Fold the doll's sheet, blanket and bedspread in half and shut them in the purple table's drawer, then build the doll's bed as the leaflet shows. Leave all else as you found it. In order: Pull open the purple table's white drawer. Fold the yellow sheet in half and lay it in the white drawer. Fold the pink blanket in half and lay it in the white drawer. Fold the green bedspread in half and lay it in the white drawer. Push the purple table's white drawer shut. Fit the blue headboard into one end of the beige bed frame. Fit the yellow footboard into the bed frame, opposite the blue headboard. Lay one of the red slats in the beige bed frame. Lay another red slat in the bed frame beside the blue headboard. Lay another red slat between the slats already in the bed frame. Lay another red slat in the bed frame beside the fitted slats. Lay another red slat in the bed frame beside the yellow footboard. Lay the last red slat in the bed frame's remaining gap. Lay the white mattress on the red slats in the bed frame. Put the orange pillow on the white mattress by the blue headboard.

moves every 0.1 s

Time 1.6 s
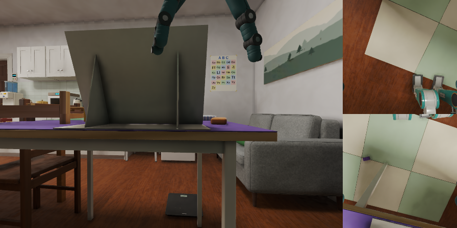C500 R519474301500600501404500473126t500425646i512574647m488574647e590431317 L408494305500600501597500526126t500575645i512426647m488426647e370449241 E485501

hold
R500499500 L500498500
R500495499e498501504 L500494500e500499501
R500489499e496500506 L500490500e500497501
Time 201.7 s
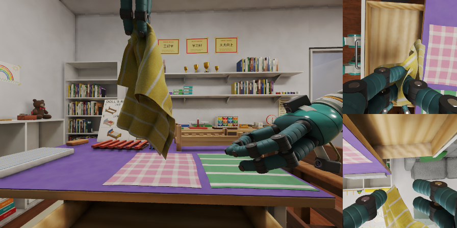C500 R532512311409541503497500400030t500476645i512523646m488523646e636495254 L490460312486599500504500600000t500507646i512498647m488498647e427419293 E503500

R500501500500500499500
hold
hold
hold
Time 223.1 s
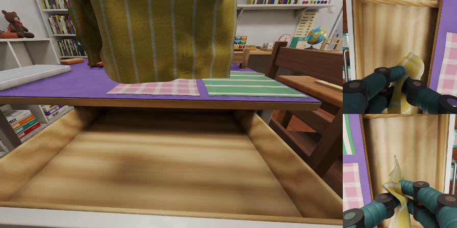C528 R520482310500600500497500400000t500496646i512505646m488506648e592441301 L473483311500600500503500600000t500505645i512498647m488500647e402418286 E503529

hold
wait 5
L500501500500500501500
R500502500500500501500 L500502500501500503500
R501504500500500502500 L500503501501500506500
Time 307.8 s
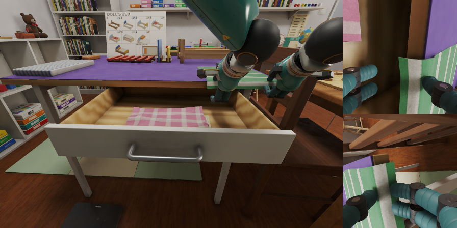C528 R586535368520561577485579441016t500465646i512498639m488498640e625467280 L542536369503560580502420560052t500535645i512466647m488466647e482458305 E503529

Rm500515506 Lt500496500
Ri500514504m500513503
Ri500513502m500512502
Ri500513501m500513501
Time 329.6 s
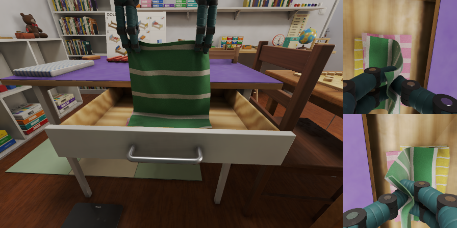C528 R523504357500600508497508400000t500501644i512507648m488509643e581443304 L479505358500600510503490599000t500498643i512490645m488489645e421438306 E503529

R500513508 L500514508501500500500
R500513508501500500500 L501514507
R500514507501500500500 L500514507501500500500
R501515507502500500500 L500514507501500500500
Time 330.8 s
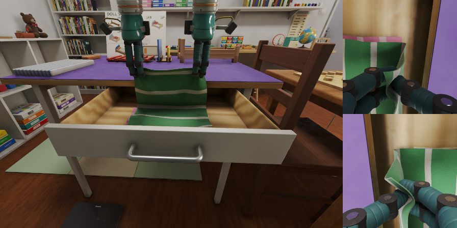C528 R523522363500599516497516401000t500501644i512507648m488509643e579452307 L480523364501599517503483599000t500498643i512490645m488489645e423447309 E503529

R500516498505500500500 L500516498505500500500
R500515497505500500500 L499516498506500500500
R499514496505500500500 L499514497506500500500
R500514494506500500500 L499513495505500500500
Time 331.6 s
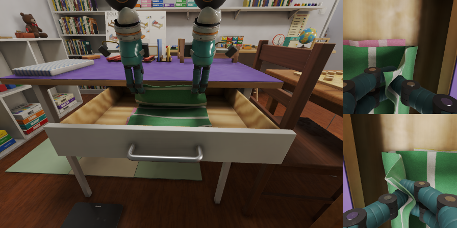C528 R523533360500595531497531405000t500501644i512507648m488509644e584455306 L479534361501595531503469595000t500498643i512490645m488489645e419450308 E503529

R500505495502500500500 L500505495503500499500
R500503496 L499503496
R500502498501500499500 L500502498501500500500
hold
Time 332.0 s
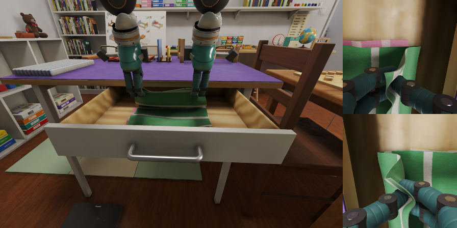C528 R523534358501594533497533406000t500501644i512507648m488509644e584455306 L479536359502594534503466594000t500498643i512490645m488489645e418450307 E503529

hold
hold
hold
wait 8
R500502498501500500500 L500502498501500500500
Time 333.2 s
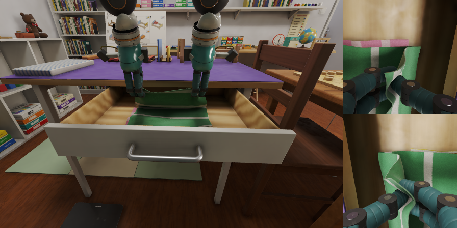C528 R523535358501594534497534406000t500501644i512507648m488509644e584455306 L479536359502594534503466594000t500498643i512490645m488489645e418450307 E503529

R500503496502500500500 L500503496502500500500
R500505494503500500500 L499506495503500501500
R500506493504500500500e503500499 L499507494504500501500
R500508492505500500500e502498499 L500508493504500500500
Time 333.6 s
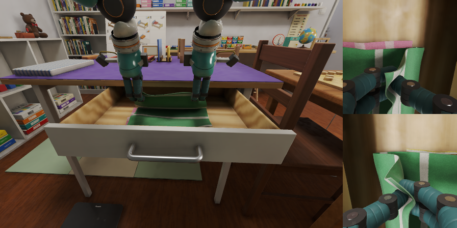C528 R523537356501592538497539408000t500501644i512507648m488509644e585456305 L479538357501592539503461592000t500498643i512490645m488489645e417451307 E503529

R500507492505500500500e503500499 L500507493504500500500
R499507492504500500500 L500508493504500500500
R500508492504500500500 L499508493504500500500
R499508492504500500500 L499507493504500500500
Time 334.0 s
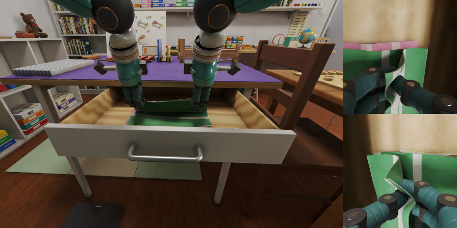C528 R523540352501589545497545411000t500501644i512507648m488509644e586457305 L479542354501590544503456590000t500498643i512490645m488489645e416453307 E503529

R500508492504500500500 L500508492503500500500
R500507493503500500500 L500508493503500500500
R500507493503500500500 L500507493504500500500e499503500
R500506494503500500500 L500505494e500502500
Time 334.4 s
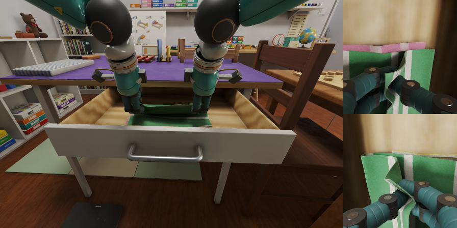C528 R523543349501587549497549413000t500501644i512507648m488509644e587459305 L479545351501587549503451587000t500498643i512489645m488489645e416455307 E503529

R500504495 L501504496502500499500e500502500
R500502498501500500500
L500501499
hold
hold
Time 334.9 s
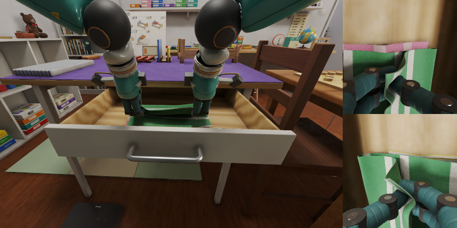C528 R523544349501586550497550414000t500501644i512507648m488509644e587460305 L479546350502587550503450587000t500498643i512489645m488489645e416456307 E503529

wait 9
Rt500519487i500477488m500489496 Lt500482488i500516493m500517493
R500500499t500505495i500490494m500497499 Lt500496495i500507496m500508496
Rt500486501i500506498m500507502 Lt500515501i500496500m500496500
Rt500479502i500513499m500511503 Lt500523502i500491501m500492501
Rt500477502i500515499m500512503 Lt500524503i500489502m500490502
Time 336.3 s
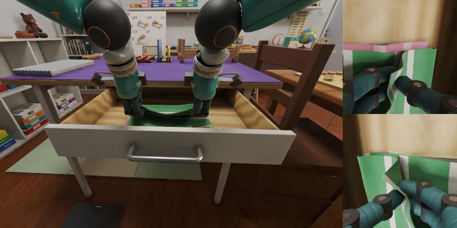C528 R523544348501586550497550414003t500491644i512510646m488514645e587460305 L479546350502587550503450587004t500508643i512487645m488487645e416456307 E503529

Rm500507502 Lt500515502
Rt500495500i500505500 Lt500505501i500496501m500497501
Ri500501500 Li500499500m500499500
Lt500499500
R500500499 Lt500499500
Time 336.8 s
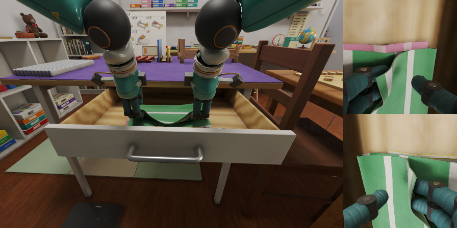C528 R523544348501586550497550414025t500478645i512521646m488521647e587460305 L479546350502587550503450587025t500522646i512480647m488480647e416456307 E503529

L500500499
R500499499
R500499499
R500499498
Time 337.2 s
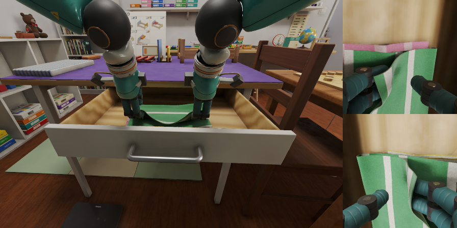C528 R523544348501586550497550414025t500478645i512521646m488521647e587460305 L479546350502587550503450587024t500521645i512480647m488480647e416456307 E503529

L499499499
R500500499
L500500500
hold
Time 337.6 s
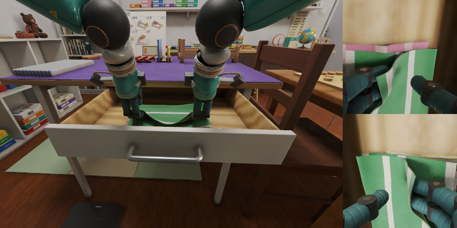C528 R523544347501586550497550414025t500478645i512521646m488521647e587460305 L479545350502587550503450587024t500521645i512480647m488480647e415456307 E503529

hold
hold
hold
R499500498499500500500 L500499498t500503500i500497500m500497500
R499499495 L500499495499500501500
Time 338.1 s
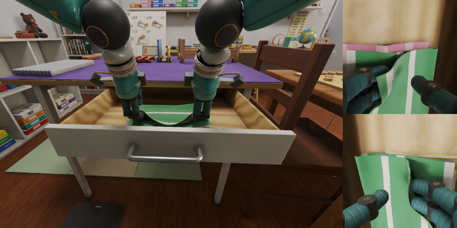C528 R523544347501587550497550413025t500478645i512521646m488521647e587460305 L479545349502587550503450587027t500522645i512479647m488479647e415456307 E503529

R499498491497500500500 L500498491497500501500
R500497488496500500500 L500497487496500500500m500499500
R500495487495500500500 L500495486495500500500
R500494486494500500500 L499493486494500500500
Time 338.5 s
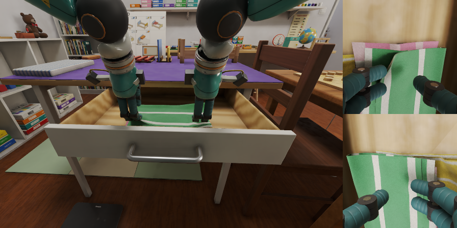C528 R523542341501590544497544410025t500478645i512521646m488521647e588458305 L479544344501590544503456590030t500524645i512477647m488477647e414454306 E503529

R499491487492500500500 L499491486493500500500
R499490488492501500500 L499489486493500500500
R500488490494500500500 L499488489494500501500
R501487492496500500500 L498488491495500501500e500487498
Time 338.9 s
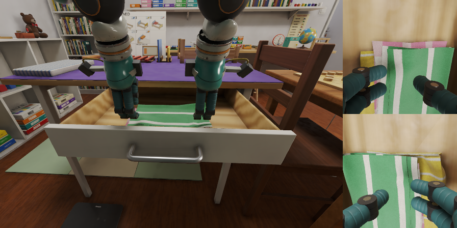C528 R523538336501594535497535407025t500478645i512521646m488521647e589455304 L479539338501593536503464593030t500524645i512477647m488477647e413451305 E503529

R501485494 L498486494
R501484496 L498485496
R501483498 L497483498
R502484498e504488497 L497483498
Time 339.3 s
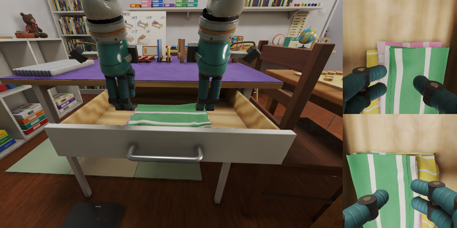C528 R523531335501594534497534406025t500478645i512521646m488521647e591451303 L477532337501594534504466594030t500524645i512477647m488477647e411445304 E503529

R503484499e503488497 L497483499
R503484500e503488497 L497484499
R503485500501500500500 L496484500501500500500
R503485500502500500500 L495483501
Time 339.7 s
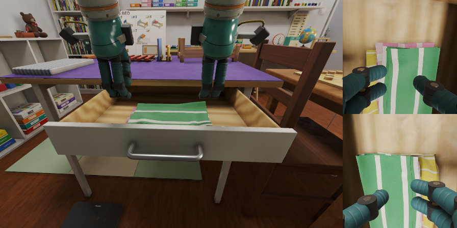C528 R525524334501594535497535406025t500478645i512521646m488521647e593445302 L476525337501594535503465594030t500524645i512477647m488477647e408441301 E503529

R503486501503500500500 L496484502502500500500e494488494
R503490500504500500500 L496487502502500500500
R503492501504500500500 L497491502
R502496501 L498495502
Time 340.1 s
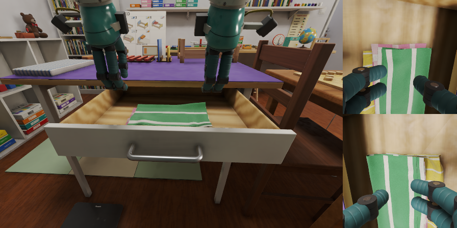C528 R526520335501592540497540409025t500478645i512521646m488521647e594443300 L474520337501593537504463593030t500524645i512477647m488477647e406438299 E503529

hold
R500499500
L500500500
L500500500501500500500
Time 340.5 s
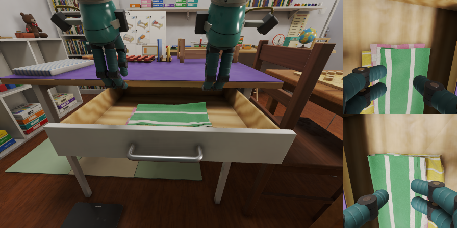C528 R526519335501592540497540409025t500478645i512521646m488521647e595442300 L474519338501593537503463593030t500524645i512477647m488477647e406438299 E503529

hold
hold
R501500499 L499500499t500496500i500504500m500505500
R502499499 L499500498499502500500t500495500i500505500
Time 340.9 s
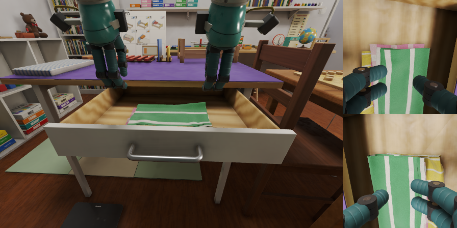C528 R526519335501592540497540409025t500478645i512521646m488521647e595442300 L474519337501593538504462593027t500523645i512478647m488479647e406438299 E503529

R503497498 L499500496498505501500t500495500i500505500m500505500
R505496496499500500500 L499500494498507502500t500499500i500501500m500501500
R507494494498500500500 L499500491498509503500t500493498i500506498m500506498
R509493493498500500500 L498501489497511503500t500498500i500503500m500502500
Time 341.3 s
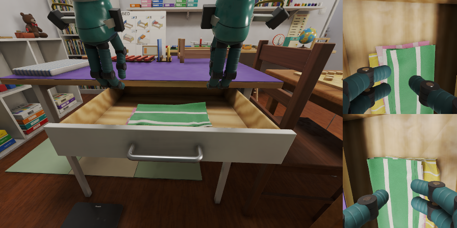C528 R529517333501592539497539408025t500478645i512521646m488521647e597441299 L474519334502594535516465593017t500517645i512483646m488484646e405437298 E503529

R510492492498500500500 L498501489496512503500t500492497i500506498m500506498
R511492492498500500500 L497501489496513503500t500501501i500500501m500500501
R512492491498500500500 L498502488496514503500
R512491491497500500500 L498502488497514504500m500498501e497495497
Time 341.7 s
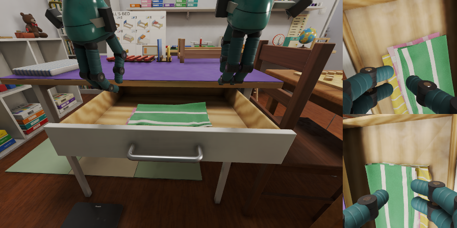C528 R534514329501593536497536407025t500478645i512521646m488521647e602439295 L473520329504596529535472589014t500516645i512485646m488485647e402437296 E503529

R512491491497500500500 L497502488497513504500
R512491492498500500500 L497502488497513503500
R513491491498500500500 L497503488497514503500
R513490491497500500500 L497503489497514503500
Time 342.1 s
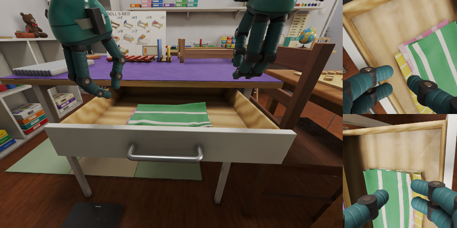C528 R539510325501594533497533406025t500478645i512521646m488521647e608436291 L471521324504597524554477581016t500517645i512484647m488484647e401436295 E503529

R513491490497500500500 L498503488497514503500
R514491491497500500500 L498503488497514503500
R514491491497500500500 L498503488498514503500
R514490491497500500500 L497504489498514503500
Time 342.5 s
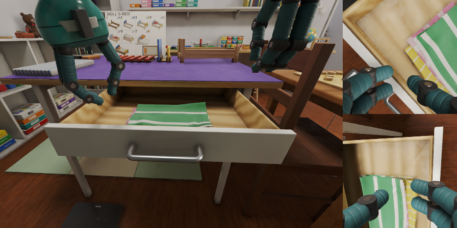C528 R545506321501596529497529404025t500478645i512521646m488521647e614435285 L471523319505598520571483568016t500517645i512484647m488484647e400437294 E503529

R514490491497501500500 L497504489497514503500e500498499
R515490490497501500500 L498505488497514503500e502497500
R516490490497500500500 L498505488498514503500
R516491490497500500500 L498505489498514503500
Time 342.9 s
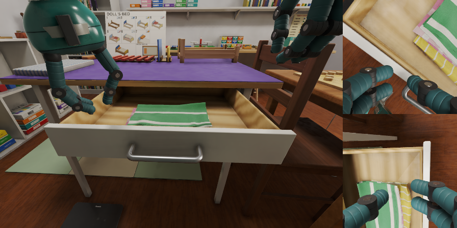C528 R551502317501597525497525403025t500478645i512521646m488521647e620433279 L470525314504599516583488555016t500517645i512484647m488484647e400436294 E503529

R515490490497500500500 L497506489498514503500
R516489490497500500500 L498507489498514502500
R517489489497500500500 L498507490499514502500
R517490488497500500500 L497508490499514503500
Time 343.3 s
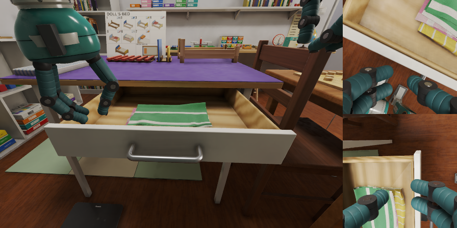C528 R558497312501598521497521402025t500478645i512521646m488521647e625432271 L468528309503599513594493534016t500517645i512484647m488484647e399438294 E503529

R518489488497500500500 L497509490499515503500
R518488487497500500500 L497510491500516503500
R518488486496500500500 L497512491501517503500e502503503
R519488485496500500500 L496515491501517503500e504504504
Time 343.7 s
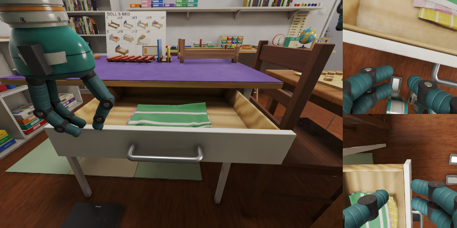C528 R566493306500599516497516401025t500478645i512521646m488521647e631432262 L467533305502599512599497510016t500517645i512484647m488484647e400440295 E503529

R520488486497500500500 L496518492501514503500
R521488486497500500500 L497520494501510503500
R520489487496500500500 L498522498502506502500
R519489488497500500500 L498522501504503501500
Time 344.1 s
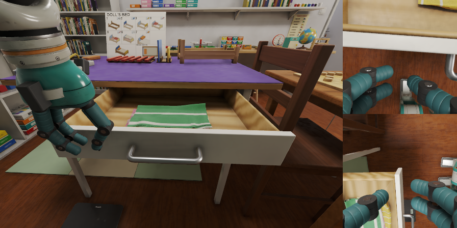C528 R575488300500599512497512401025t500478645i512521646m488521647e635433252 L466542303500599515600501497016t500517645i512484647m488484647e402445298 E503529

R516491491497500500500 L498521503504500500500
R513493493 L499518503503499499500
R509496496 L500514502
R506498498499500499500 L500508502501500500500
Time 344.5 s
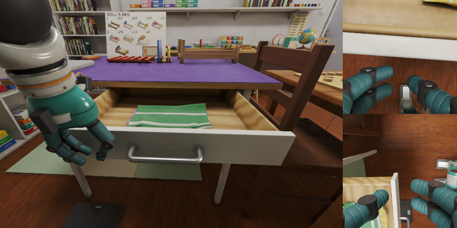C528 R580486297500600510497510401025t500478645i512521646m488521647e638434246 L466549304500598518600500497016t500517645i512484647m488484647e402451299 E503529

R503499499 L500503502501500500500
hold
hold
L500500499
hold
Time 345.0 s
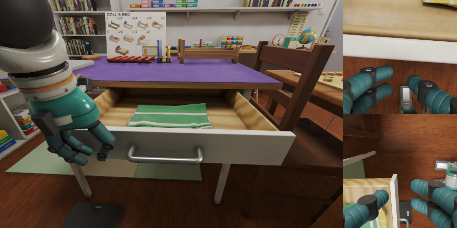C528 R580485297501600509497509400025t500478645i512521646m488521647e638434245 L466550304500598519600500497016t500517645i512484647m488484647e402452300 E503529

L500500501
L500500503e502497501
L500500506501500500500e501496501
L500500508
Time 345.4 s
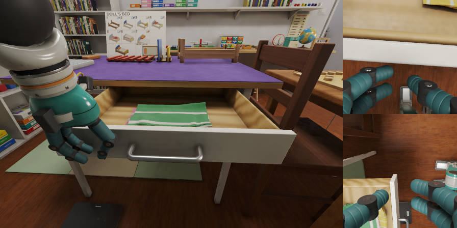C528 R580485297501600509497509400025t500478645i512521646m488521647e638434246 L466549305500598519600500497016t500517645i512484647m488484647e403450300 E503529

L500500512501501500500
L501501513502501500500
L501500516503500500500
L501500519503500500500
